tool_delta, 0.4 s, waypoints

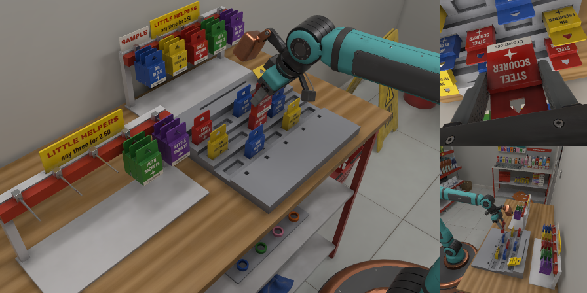R 125 648 899, -34 88 34, -69 1 -72, 57. Camera 854, 1 68 74, 100 -2 0

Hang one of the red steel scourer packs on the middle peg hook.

R499669505499501499498
